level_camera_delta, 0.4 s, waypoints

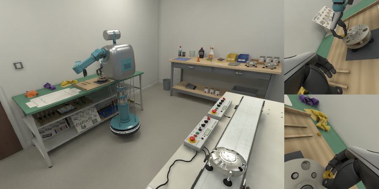R -702 635 2270, 0 100 0, -94 0 34, 18, tips 15 29 124, 24 62 125, 6 62 125. L -832 574 2028, 0 100 0, 7 0 -100, 34, tips 15 -22 124, 24 -71 125, 7 -71 125. Base. Camera 739, -2 41 91, 100 4 0

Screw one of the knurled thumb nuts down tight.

R498500500500605500486t502509498i499496498m500495498 L500500500500499500501t500500500i500499500m500500500 B500500500
